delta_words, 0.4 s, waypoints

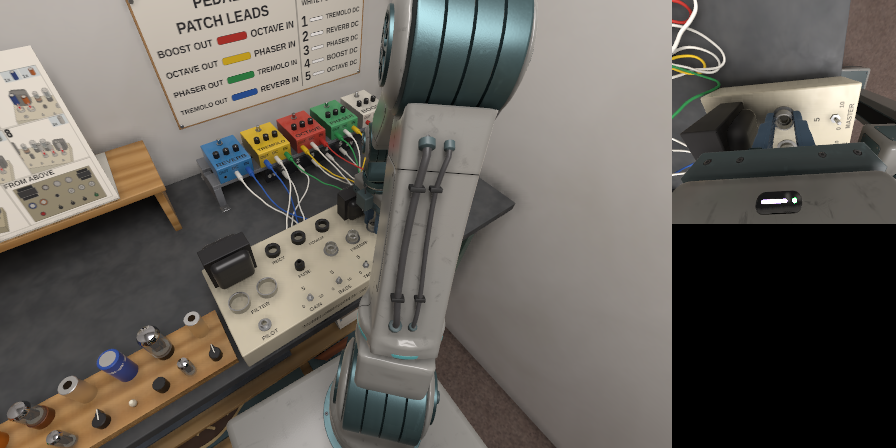R 88 585 501, 0 100 -2, 55 -2 -83, 26. Base. Head -30 50. Camera 665, 0 76 65, 100 0 0

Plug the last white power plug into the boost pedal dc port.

R left 17 up 5 away 36 tipaway 1 ccw 5 close 26 B500500500
